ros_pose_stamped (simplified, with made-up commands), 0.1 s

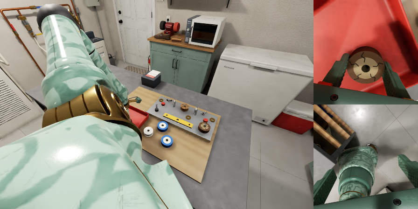R 374 -171 163, 0 0 -100, 0 -100 0, 110. L 133 550 27, 1 -1 -100, -19 -98 1, 57. Base. Head 64 42. Camera 85 75 575, 32 66 -68, 90 -44 0
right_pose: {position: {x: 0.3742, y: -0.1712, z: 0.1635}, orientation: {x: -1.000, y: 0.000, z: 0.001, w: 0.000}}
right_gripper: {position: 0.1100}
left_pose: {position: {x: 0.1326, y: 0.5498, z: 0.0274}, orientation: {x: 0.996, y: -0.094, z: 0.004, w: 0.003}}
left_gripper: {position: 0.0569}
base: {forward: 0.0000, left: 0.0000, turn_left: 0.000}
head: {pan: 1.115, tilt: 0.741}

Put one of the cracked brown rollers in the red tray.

right_pose: {position: {x: 0.3741, y: -0.1716, z: 0.1634}, orientation: {x: -1.000, y: 0.000, z: 0.000, w: 0.000}}
left_pose: {position: {x: 0.1319, y: 0.5502, z: 0.0220}, orientation: {x: 0.996, y: -0.095, z: 0.004, w: 0.003}}
left_gripper: {position: 0.0471}
base: {forward: 0.0000, left: -0.0001, turn_left: 0.000}
